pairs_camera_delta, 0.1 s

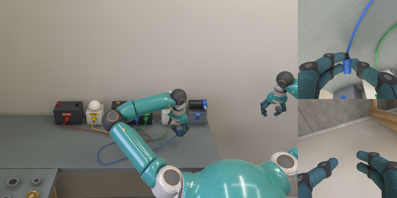R 615 71 1422, 5 68 73, -98 -12 18, 32, tips 0 -25 145, 12 24 147, -12 24 146. L 143 160 1376, 7 72 69, -82 -36 45, 8, tips 0 13 145, 12 -11 146, -12 -13 146. Base. Camera 905, 1 -86 -50

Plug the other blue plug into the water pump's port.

R: position x=+0 y=+0 z=+0 rotation rx=+0.0 ry=+0.0 rz=+0.0 grip=+1 thumb thumb_x=+0 thumb_y=-1 thumb_z=+0 index index_x=+0 index_y=+1 index_z=+0 middle middle_x=+0 middle_y=+0 middle_z=+0 | L: position x=+45 y=-14 z=+29 rotation rx=-1.3 ry=-7.7 rz=-12.6 grip=-8 thumb thumb_x=+0 thumb_y=-18 thumb_z=-8 index index_x=+0 index_y=+14 index_z=-6 middle middle_x=+0 middle_y=+14 middle_z=-6 | base forward=+0 left=+0 turn_left=+0.0
